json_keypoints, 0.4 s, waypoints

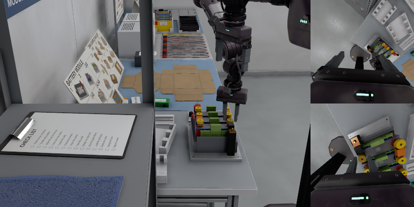R 381 -130 151, 0 0 -100, 64 -77 0, 32. L 512 -5 439, 0 0 -100, 0 -100 0, 110. Base. Camera 1296 849 829, -46 -78 -42, -86 51 -2
{"right": {"points": [381.6, -129.8, 270.9, 365.0, -110.0, 150.9, 397.9, -149.8, 150.9]}, "left": {"points": [511.7, -5.4, 558.6, 511.5, -70.2, 438.5, 511.5, 59.8, 438.7]}, "base": [0.0, 0.0, 0.000]}

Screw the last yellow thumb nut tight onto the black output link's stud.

{"right": {"points": [381.1, -129.2, 270.7, 355.2, -130.9, 150.8, 406.7, -127.4, 150.7]}, "left": {"points": [511.7, -5.4, 558.8, 511.5, -70.2, 438.7, 511.6, 59.8, 438.9]}}
